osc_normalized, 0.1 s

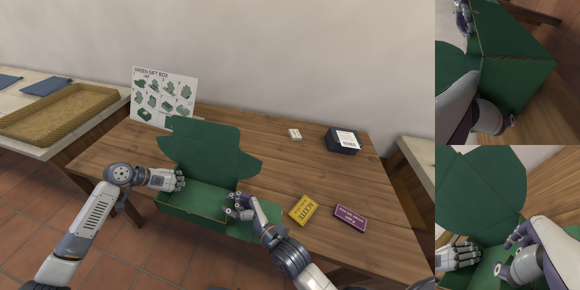R 380 -77 77, 42 89 -20, 90 -43 -3, 14, tips 21 25 124, 16 66 124, 6 43 69, -9 40 61, -21 40 55. L 515 113 24, 56 -23 -80, 41 91 1, 12, tips 14 -35 124, 21 -60 124, 4 -62 124, -12 -59 122, -27 -60 109. Base. Head -7 45. Camera 124 -13 604, 71 -9 -70, -12 -99 0

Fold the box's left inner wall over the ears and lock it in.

[0.000, 0.000, 0.000, 0.000, 0.000, 0.000, 0.55, -0.002, -0.009, 0.001, 0.000, 0.000, 0.000, 0.000, 0.000, 0.000, 0.000, 0.000, 0.000, -0.001, -0.001, 0.009, 0.001, 0.000, -0.003, 0.000, 0.000, 0.000, 1.00, 0.000, 0.000, 0.000, 0.000, 0.000, 0.000, 0.000, 0.000, 0.000, 0.000, 0.000, 0.000, 0.000, 0.000, 0.000, 0.000, 0.000, 0.000, 0.000, 0.000]
